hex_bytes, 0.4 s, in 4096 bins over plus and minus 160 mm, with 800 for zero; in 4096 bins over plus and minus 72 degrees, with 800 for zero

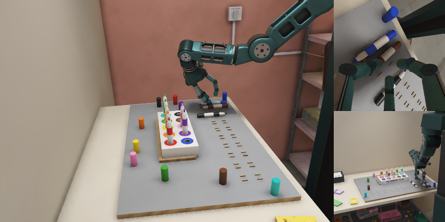R 161 422 1064, 55 84 -1, 44 -30 -85, 32, tips 0 -24 152, 21 12 153, -21 12 153. Camera 498, -2 41 91, 100 6 0

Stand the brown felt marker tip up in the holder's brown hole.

8277E581B82F8487D8C83800800800800800800800800800
